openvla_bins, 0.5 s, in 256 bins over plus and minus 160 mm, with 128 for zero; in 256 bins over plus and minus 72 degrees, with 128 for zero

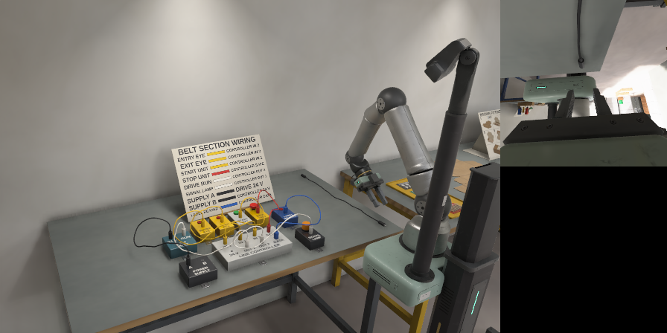R 528 147 1714, 38 85 -38, 86 -17 48, 36. Base. Camera 882, 3 -92 -39

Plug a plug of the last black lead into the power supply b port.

129 147 136 128 128 128 82 128 128 128
